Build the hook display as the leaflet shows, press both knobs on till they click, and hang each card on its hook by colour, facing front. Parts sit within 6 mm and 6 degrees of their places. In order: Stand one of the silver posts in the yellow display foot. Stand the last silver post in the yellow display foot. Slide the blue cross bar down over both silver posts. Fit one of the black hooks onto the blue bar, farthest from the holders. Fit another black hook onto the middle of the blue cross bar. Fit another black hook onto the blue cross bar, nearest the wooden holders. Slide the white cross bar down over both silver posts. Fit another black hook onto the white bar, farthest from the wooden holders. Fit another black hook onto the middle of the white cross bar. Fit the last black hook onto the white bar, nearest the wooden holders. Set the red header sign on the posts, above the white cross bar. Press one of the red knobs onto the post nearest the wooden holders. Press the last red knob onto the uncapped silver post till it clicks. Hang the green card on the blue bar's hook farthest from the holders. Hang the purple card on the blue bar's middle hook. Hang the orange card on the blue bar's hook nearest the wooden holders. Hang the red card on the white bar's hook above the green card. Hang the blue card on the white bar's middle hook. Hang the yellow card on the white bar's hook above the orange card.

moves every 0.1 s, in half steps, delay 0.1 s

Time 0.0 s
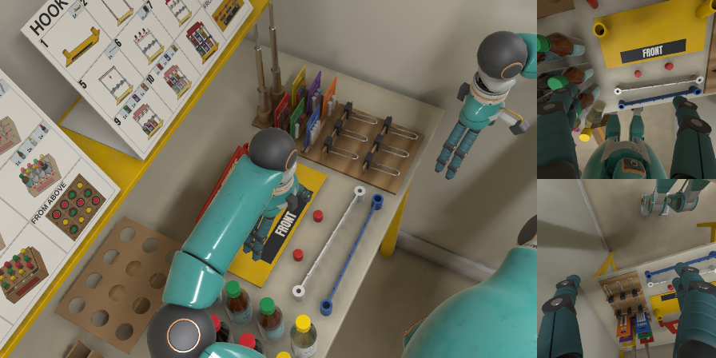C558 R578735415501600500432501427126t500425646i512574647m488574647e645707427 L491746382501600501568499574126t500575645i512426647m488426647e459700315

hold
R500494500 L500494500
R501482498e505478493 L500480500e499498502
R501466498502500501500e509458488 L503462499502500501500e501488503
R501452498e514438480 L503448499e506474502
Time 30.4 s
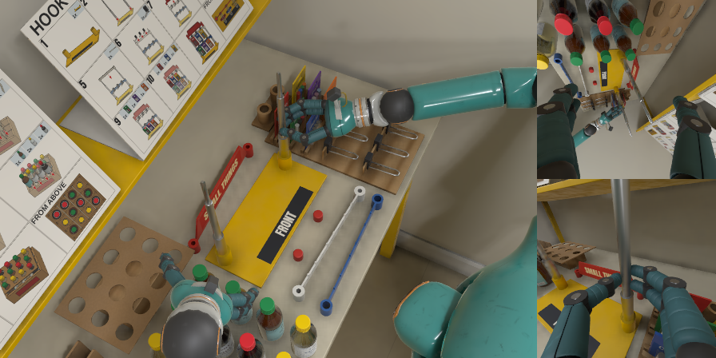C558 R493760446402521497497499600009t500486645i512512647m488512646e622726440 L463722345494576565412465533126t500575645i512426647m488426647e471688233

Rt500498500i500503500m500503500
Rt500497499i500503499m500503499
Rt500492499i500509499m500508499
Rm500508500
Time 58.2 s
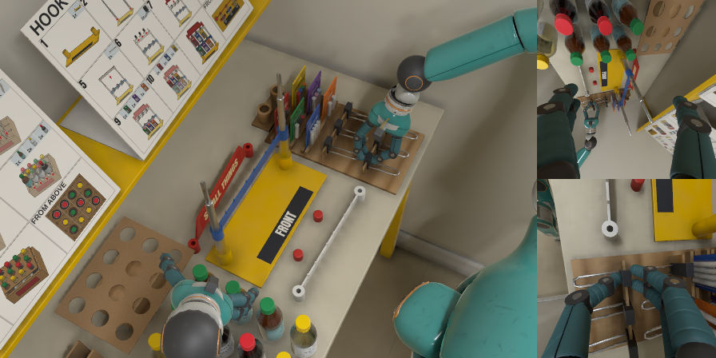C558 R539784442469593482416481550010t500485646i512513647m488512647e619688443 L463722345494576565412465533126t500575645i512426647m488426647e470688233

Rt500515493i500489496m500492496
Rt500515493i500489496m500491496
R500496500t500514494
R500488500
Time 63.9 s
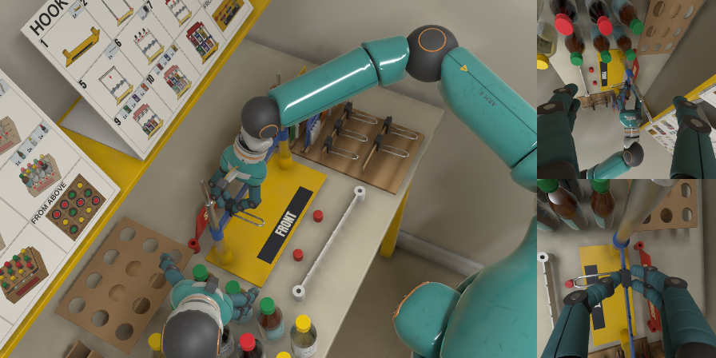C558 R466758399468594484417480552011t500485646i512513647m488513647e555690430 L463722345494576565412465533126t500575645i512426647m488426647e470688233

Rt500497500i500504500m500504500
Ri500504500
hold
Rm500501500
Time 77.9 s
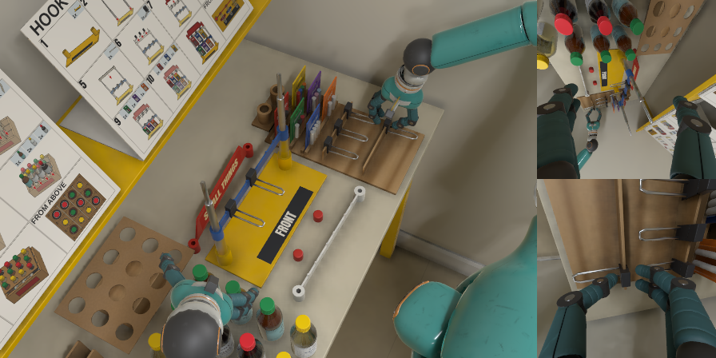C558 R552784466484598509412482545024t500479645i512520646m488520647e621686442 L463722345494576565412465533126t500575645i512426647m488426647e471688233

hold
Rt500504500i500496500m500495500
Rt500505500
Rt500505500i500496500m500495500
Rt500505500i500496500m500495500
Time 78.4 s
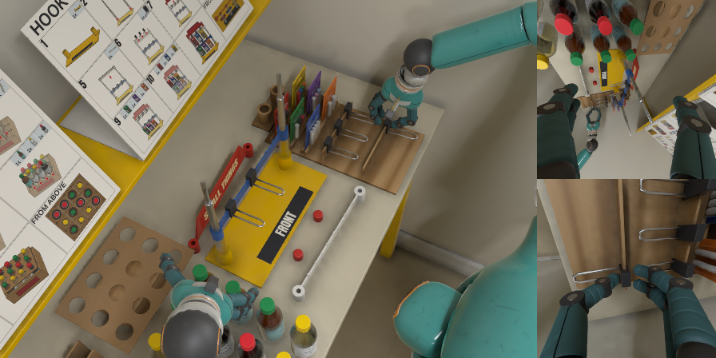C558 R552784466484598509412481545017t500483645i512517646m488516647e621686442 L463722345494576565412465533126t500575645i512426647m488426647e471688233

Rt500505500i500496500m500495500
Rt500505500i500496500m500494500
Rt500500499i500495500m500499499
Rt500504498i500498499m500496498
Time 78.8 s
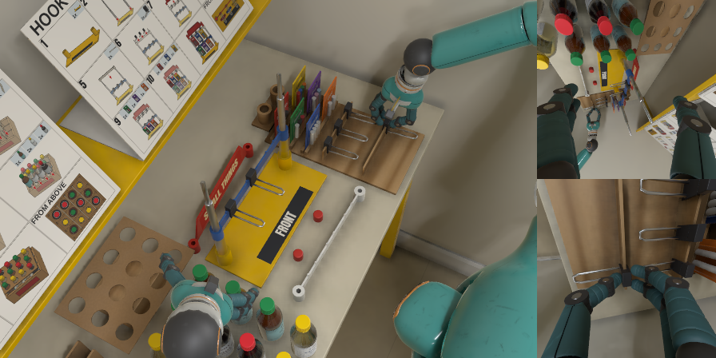C558 R552784466484598509412481545010t500486646i512514647m488513648e621686442 L463722345494576565412465533126t500575645i512426647m488426647e471688233

Rt500509496i500495498m500493497
Rt500514494i500493496m500490496
Rt500514494i500492496m500490496
R500492500
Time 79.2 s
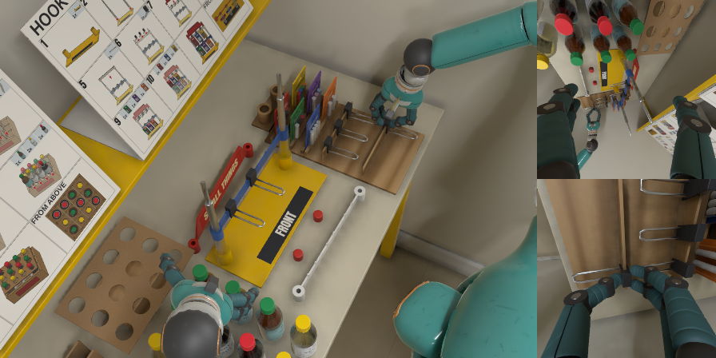C558 R552784466484598509412482545008t500487645i512513646m488512647e621686442 L463722345494576565412465533126t500575645i512426647m488426647e471688233

R500480500
R500466500
R499454497
R494446493
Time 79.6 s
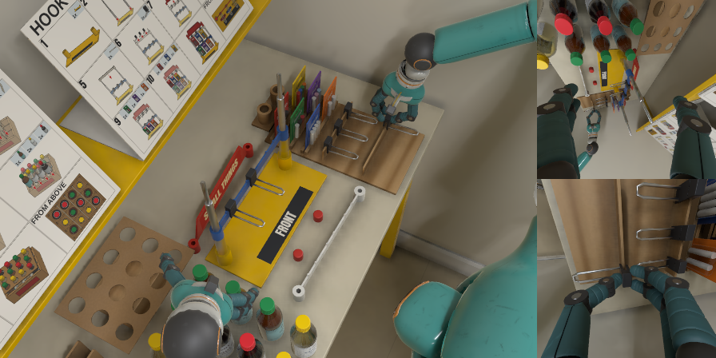C558 R552779466484598509413482545008t500487645i512513646m488512647e622684441 L463722345494576565412465533126t500575645i512426647m488426647e471688233

R486440486
R471434470
R451428454
R436438439e467486507
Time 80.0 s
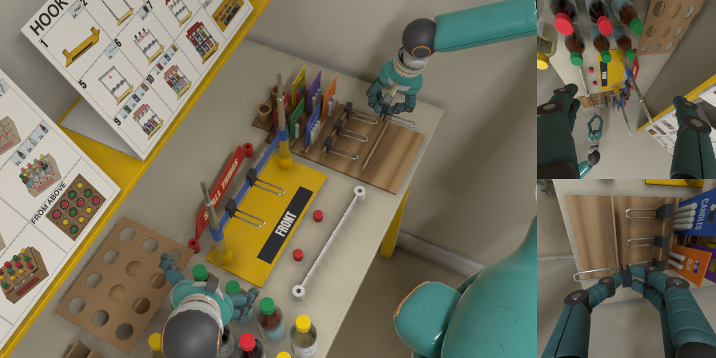C558 R547765461484598509413481545008t500487645i512513646m488512647e625681440 L463722345494576565412465533126t500575645i512426647m488426647e471688233

R428454432
R420466429
R420480429500502500500
R415482427
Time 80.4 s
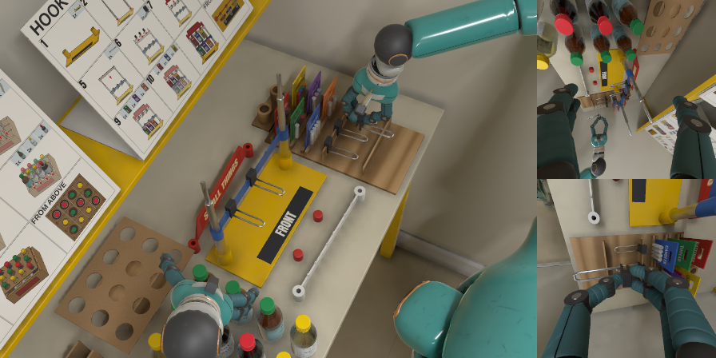C558 R531756447484598510413481545008t500487645i512513646m488512646e615680441 L463722345494576565412465533126t500575645i512426647m488426647e471687233

R413486430
R408486439e404500500
R404486448e398494491
R400482466e401500486
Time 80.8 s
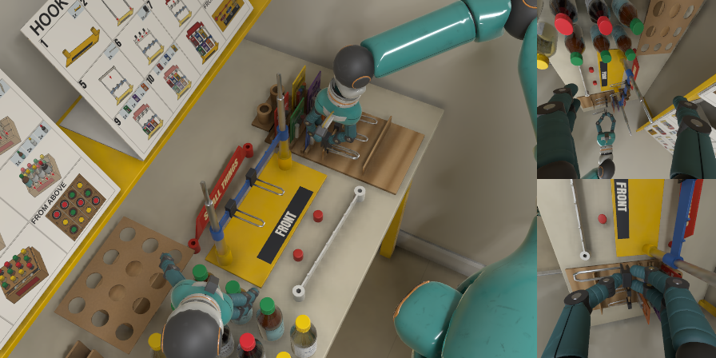C558 R512753433484598510413481545008t500487645i512513646m488512646e596681443 L463722345494576565412465533126t500575645i512426647m488426647e471687233

R397472484499502502500
R406476505
R416478519499502502500
R442492523
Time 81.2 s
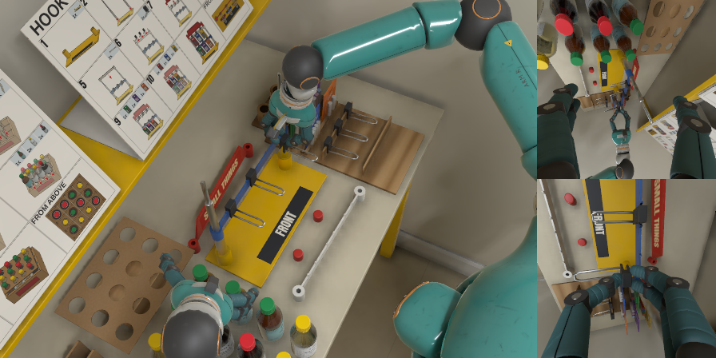C558 R491748431484598510414481547008t500487645i512513646m488512646e575681439 L463722345494576565412465533126t500575645i512426647m488426647e471688233

R468504518
R488508510
hold
hold
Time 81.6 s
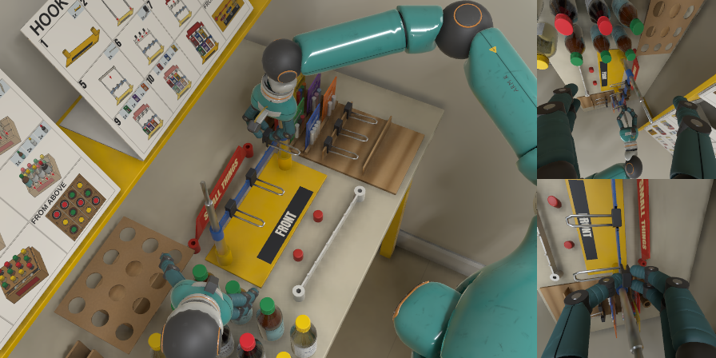C558 R484748434483598510414481547008t500487645i512513646m488512646e568683436 L463722345494576565412465533126t500575645i512426647m488426647e471688233

hold
hold
R503512499500500496500
R504524500499500491500
R504530500
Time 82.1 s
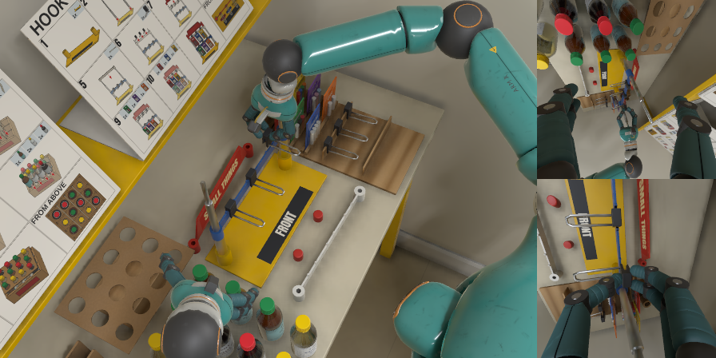C558 R485749434484598510414481547008t500487645i512513646m488512646e568683436 L463722345494576565412465533126t500575645i512426647m488426647e471688233

R502530501501500496500
R500530500501500498500
R500528500
R500518500e498502499
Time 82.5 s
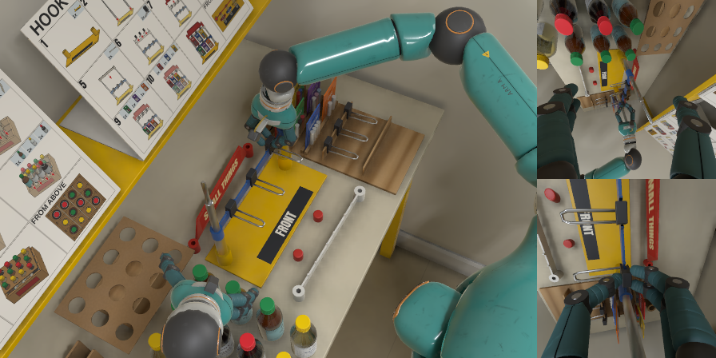C558 R485755434488599510413485547008t500487645i512513646m488512646e566686436 L463722345494576565412465533126t500575645i512426647m488426647e471688233

hold
hold
hold
Rt500509496i500494498m500492497
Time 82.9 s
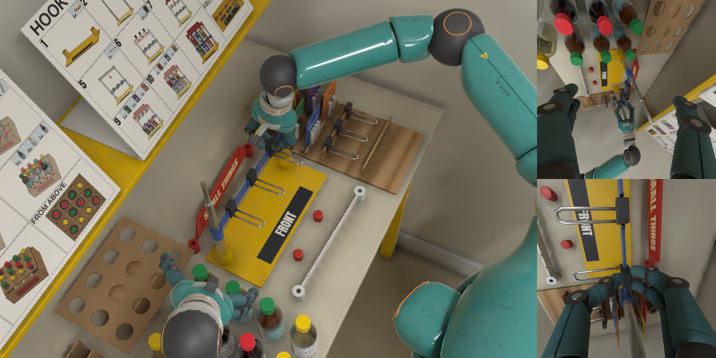C558 R485758434488599510413485547008t500487645i512513646m488512646e566687436 L463722345494576565412465533126t500575645i512426647m488426647e471688233

Rt500503499i500498499m500497499
Rt500499500i500501500m500501500
Rt500498500i500502500m500502500
Rt500497500i500503500m500503500
Rt500497500i500503500m500503500
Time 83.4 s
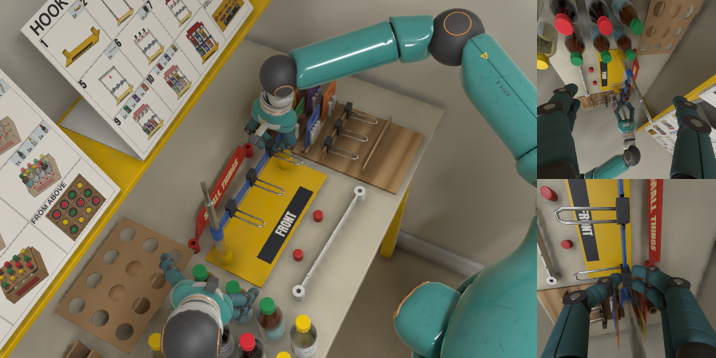C558 R485758434488599510413485547012t500485645i512514646m488514647e566687436 L463722345494576565412465533126t500575645i512426647m488426647e471688233

Ri500501500
Rt500498500i500501500m500503500
hold
Rt500499500i500501501
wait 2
R503478497t500498500i500501500m500501500
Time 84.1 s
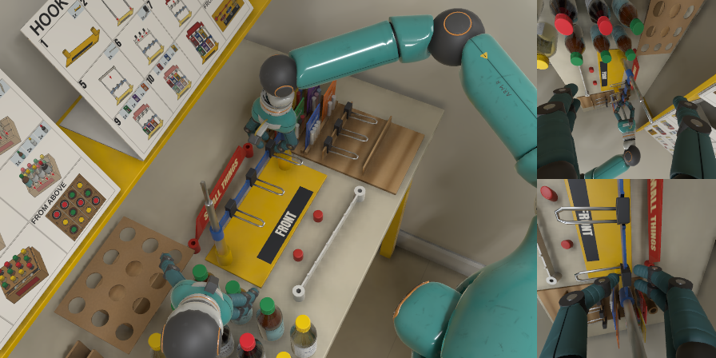C558 R485758434488599510413485547019t500481646i512518647m488518647e566687436 L463722345494576565412465533126t500575645i512426647m488426647e471688233

R509456493
R521452478498500499500t500499500i500501500
R537466460
R553486441497502497500
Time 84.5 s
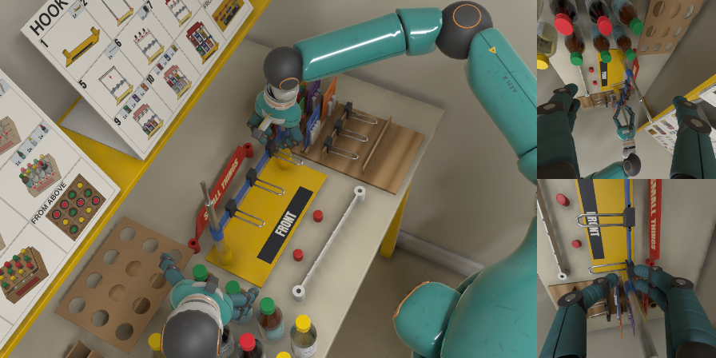C558 R489750431488599509413485547022t500480646i512518647m488519647e568683436 L463722345494576565412465533126t500575645i512426647m488426647e471688233

R564506428495504496500e534484511
R564532422495502496500e526494510
R559552424496502494500e512508507
R551568429496502494500
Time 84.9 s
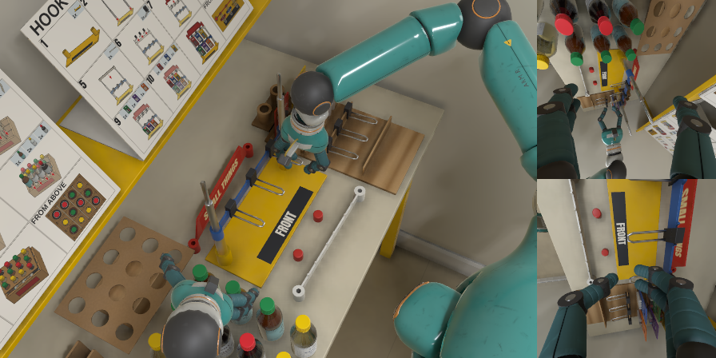C558 R502753415490599507413488549022t500480646i512519647m488519647e575680438 L463722345494576565412465533126t500575645i512426647m488426647e470688233

R547576434
R544584435495502496500
R537582441495502496500
R528572455
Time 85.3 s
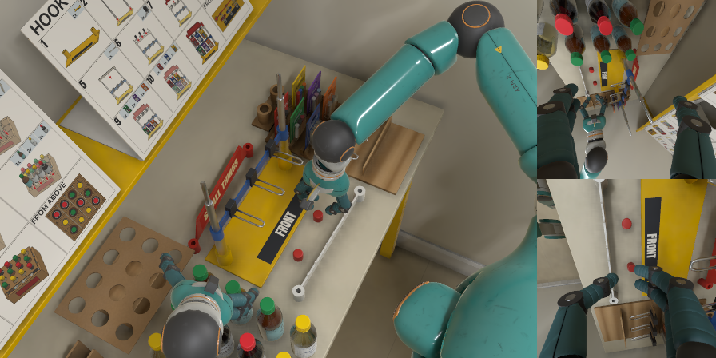C558 R511767403493600505414492550022t500480646i512519647m488519647e574686439 L463722345494576565412465533126t500575645i512426647m488426647e470688233

R519556467497500497500
R510530485
R504510495
hold
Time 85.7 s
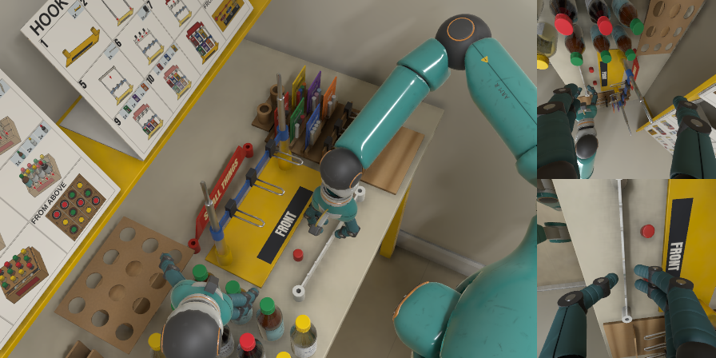C558 R515779395495600503414494551022t500480646i512519647m488519647e570693439 L463722345494576565412465533126t500575645i512426647m488426647e470688233

hold
hold
R500518500501502503500e496504499
R502538501e494514498
R503546499
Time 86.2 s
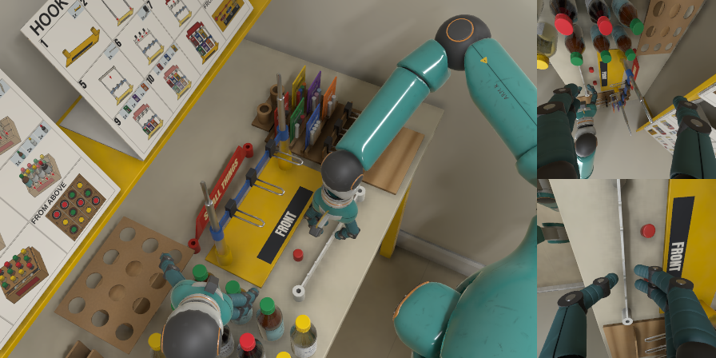C558 R515782395494600503414493551022t500480646i512519647m488519647e570693439 L463722345494576565412465533126t500575645i512426647m488426647e470688233

R500544500
R500538500
R500528500
R500514500
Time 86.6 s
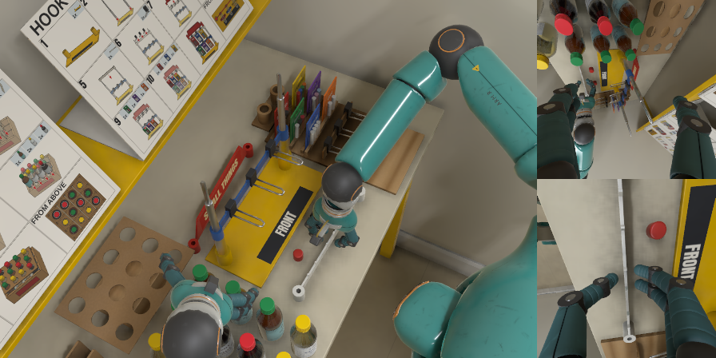C558 R516791395494600503414493551022t500480646i512519647m488519647e569699438 L463722345494576565412465533126t500575645i512426647m488426647e471688233

hold
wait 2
Rt500505500i500495500m500495500
hold
Rt500505500i500495500m500494500
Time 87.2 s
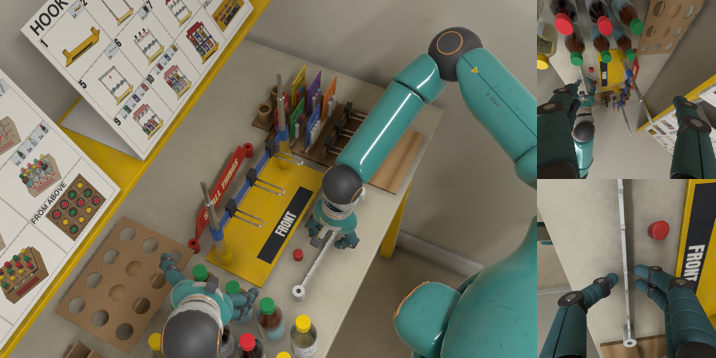C558 R516792395494600503414493551020t500481646i512518647m488518647e568700438 L463722345494576565412465533126t500575645i512426647m488426647e471688233

Rt500505500i500495500m500494500
Rt500505500i500495500m500494500
Rt500505500i500494500m500494500
Rt500505500i500494500m500494500
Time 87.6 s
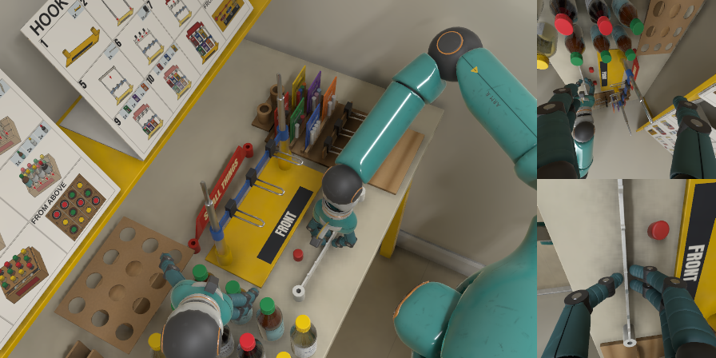C558 R516792395494600503414493551006t500488646i512511647m488511647e568700438 L463722345494576565412465533126t500575645i512426647m488426647e471688233

Rt500501500i500494500m500495500
R500496500t500507496i500495497m500494497
R500488500t500515492i500490494m500489494
R500468500t500522488i500486492m500485491
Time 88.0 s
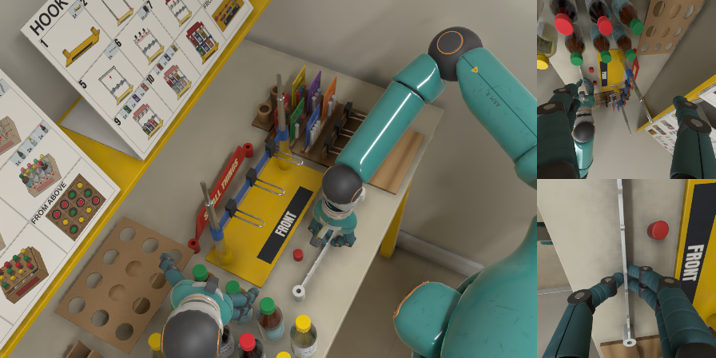C558 R515791395494600503414493551001t500489646i512507648m488507648e569700438 L463722345494576565412465533126t500575645i512426647m488426647e471688233

R500444500t500520489
R495422502500498500500i500485493
R487402506e513442501
R482394508500498500500m500485493e511438498
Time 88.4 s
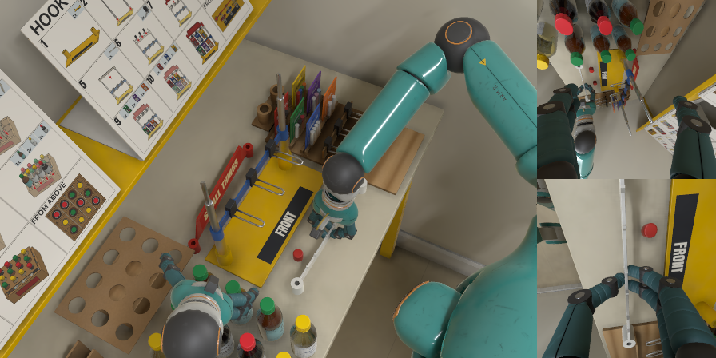C558 R515783395494600503414493551000t500491645i512507646m488507646e571694439 L463722345494576565412465533126t500575645i512426647m488426647e471688233

R476394512500498500500e510444495
R471394515e507452492
R468392516498498499500e502454488
R466396515
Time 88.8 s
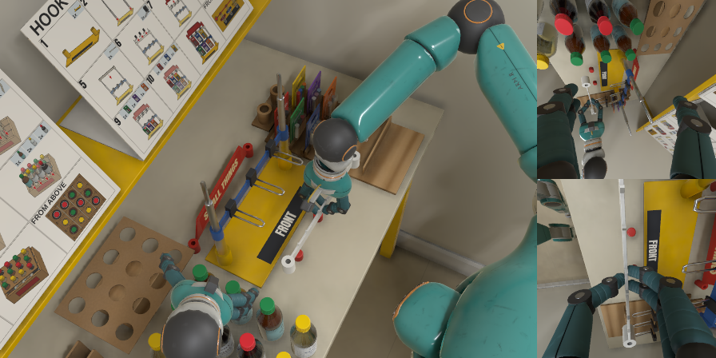C558 R510758398494600503414493550000t500492645i512507646m488507646e573682438 L463722345494576565412465533126t500575645i512426647m488426647e470688233

R466398517501498498500
R461400519
R455402521500498500500
R448408525500498500500
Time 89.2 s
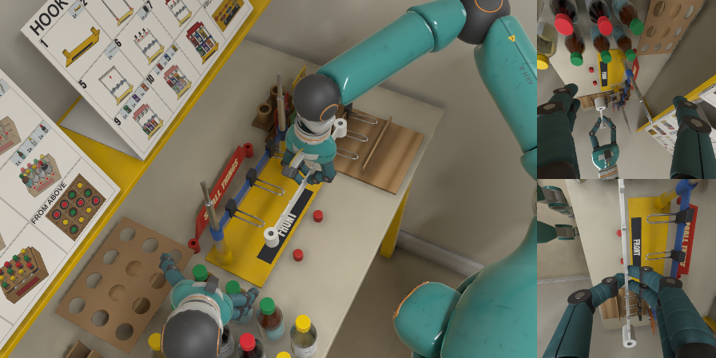C558 R502736402494600503413494549000t500492645i512507646m488507646e572673435 L463722345494576565412465533126t500575645i512426647m488426647e471688233

R441412531e463470469
R435420535e454472463
R430424537e445476458
R432438538e438486455
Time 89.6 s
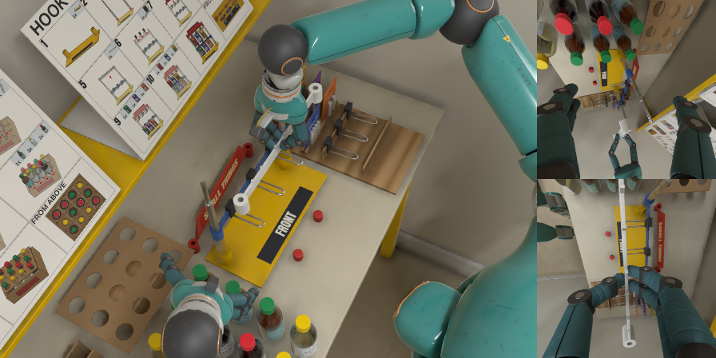C558 R490716408495600503413494548000t500492645i512507646m488507646e564667428 L463721345494576565412465533126t500575645i512426647m488426647e471687233

R435444535e442488450
R451464528
R472496517502500501500
R488512510
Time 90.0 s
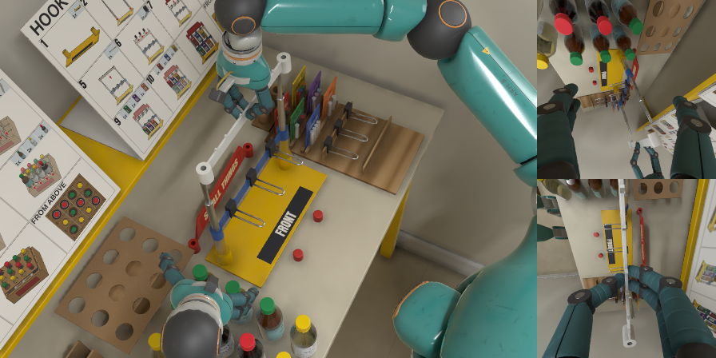C558 R477705415495600503413494548000t500492645i512507646m488507646e552665419 L463721345494576565412465533126t500575645i512426647m488426647e471687233

hold
hold
hold
hold
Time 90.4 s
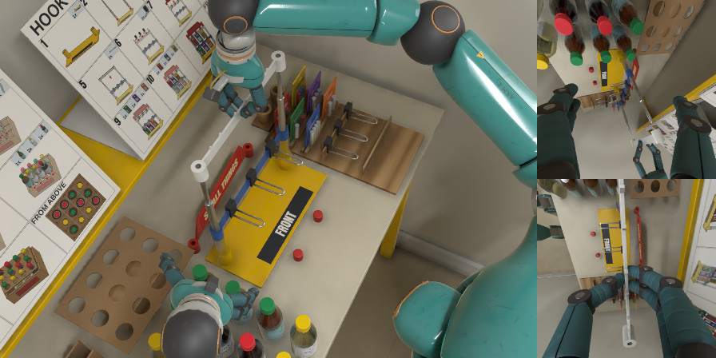C558 R475706417495600503412494548000t500492645i512507646m488507646e551666418 L463722345494576565412465533126t500575645i512426647m488426647e471688233

hold
R497508501501500503500
R497514501500498504500
R499516502
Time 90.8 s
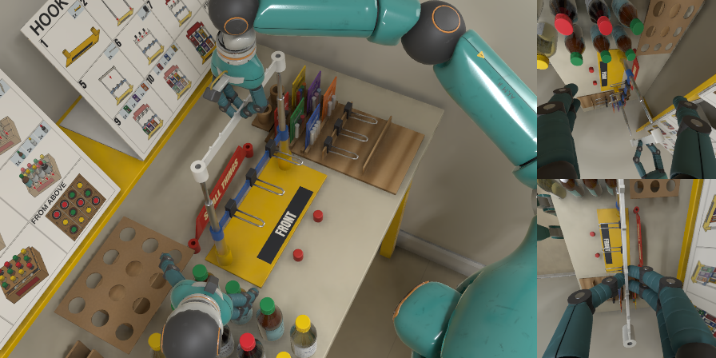C558 R475707417494600504413493548000t500492645i512507646m488507646e551666418 L463722345494576565412465533126t500575645i512426647m488426647e471688233

R499514502
R500514500
R500516500
R500516500
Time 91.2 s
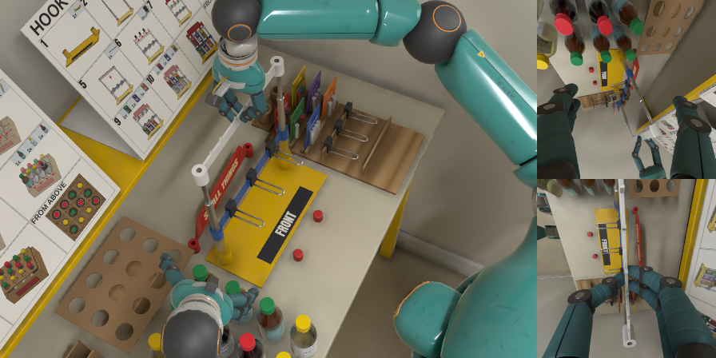C558 R475710417493600504412492547000t500492645i512507646m488507646e552668420 L463722345494576565412465533126t500575645i512426647m488426647e471688233

R500514500
R500508500
hold
hold
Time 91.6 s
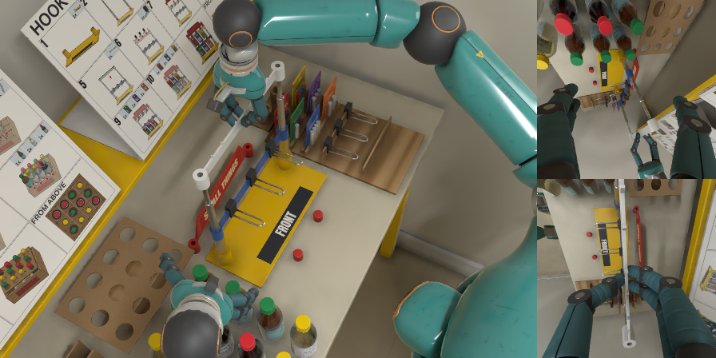C558 R475713417493600504412492547000t500492645i512507646m488507646e552669421 L463722345494576565412465533126t500575645i512426647m488426647e471688233

hold
hold
R500514500
R500530500
R502538501502502501500
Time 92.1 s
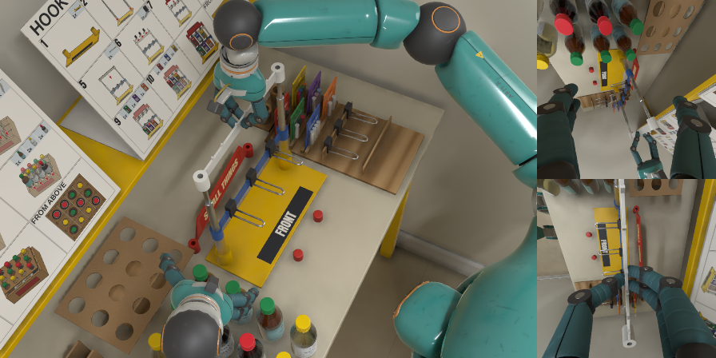C558 R475716417493600503412492547000t500492645i512507646m488507646e552670421 L463722345494576565412465533126t500575645i512426647m488426647e471688233

R501536503
R500534500500500500500
R500534500e502510507
R500530500e502506505
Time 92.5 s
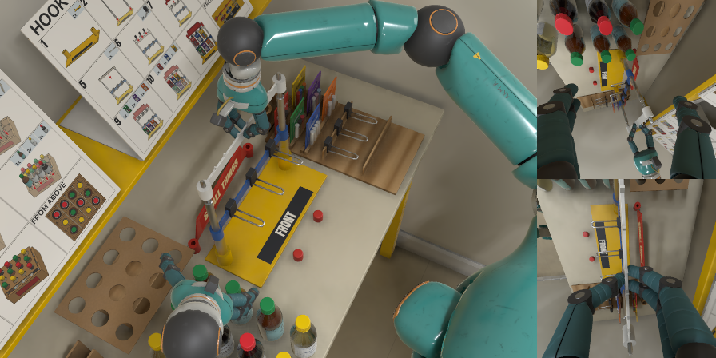C558 R475724417493600504412492547000t500492645i512507646m488507646e553673423 L463722345494576565412465533126t500575645i512426647m488426647e471688233

R502524501
R500510500
hold
hold
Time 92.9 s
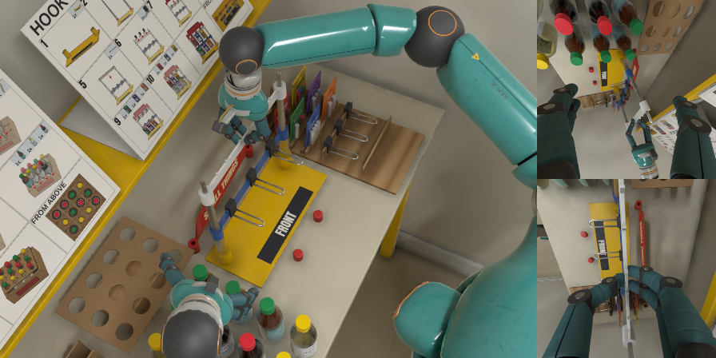C558 R475728417493600504412492547000t500492645i512507646m488507646e553675424 L463722345494576565412465533126t500575645i512426647m488426647e471688233

hold
Rt500514493i500488494m500488494
Rt500505498i500496498m500496498
Rt500499500i500501500m500501500
Rt500498500i500502500m500502500
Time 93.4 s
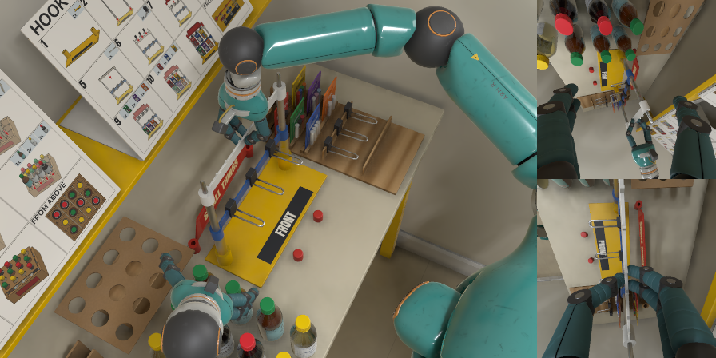C558 R475728417493600504412492547000t500491645i512508646m488507646e553675424 L463722345494576565412465533126t500575645i512426647m488426647e471688233

Rt500497500i500503500m500503500
Rt500496500i500504500m500504500
hold
Ri500503500m500503500
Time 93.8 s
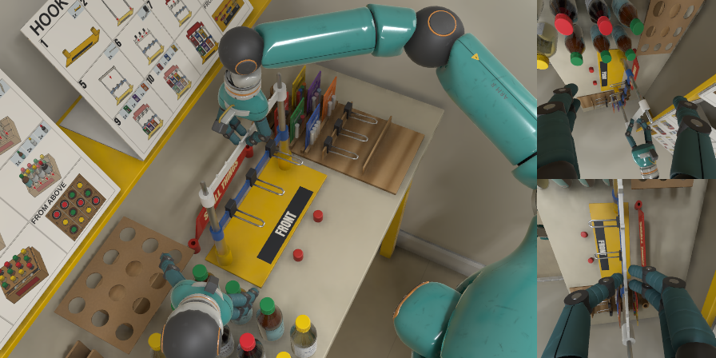C558 R475728417493600504412492547007t500487645i512511646m488511647e553675424 L463722345494576565412465533126t500575645i512426647m488426647e471688233

Ri500502500m500503500
Ri500502500m500502500
hold
Rt500499500
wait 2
R500478500t500495500i500505500m500505500
R504456501
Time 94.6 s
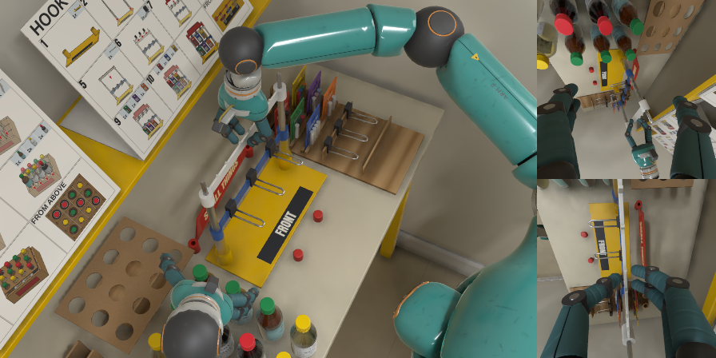C558 R475728417493600504412492547013t500485645i512514647m488514647e553675424 L463722345494576565412465533126t500575645i512426647m488426647e471688233

R517450506503500503500
R535462514504500506500
R560478527505500508500
R580492537505500510500
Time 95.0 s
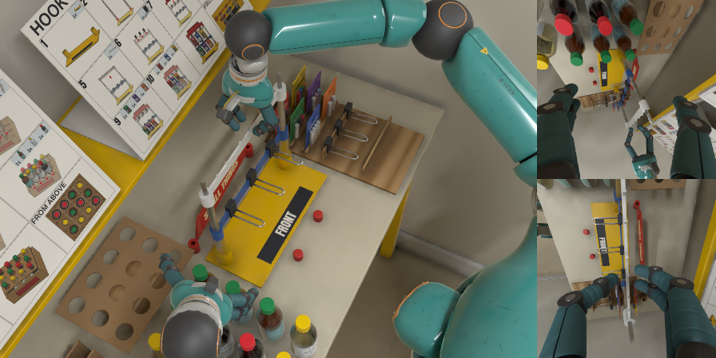C558 R478719419490599506413489547022t500480645i512519647m488519647e557671426 L463722345494576565412465533126t500575645i512426647m488426647e471688233

R589514542505500510500e609498552
R585538545506498511500e610506544
R575558544506498511500
R563568541505500510500
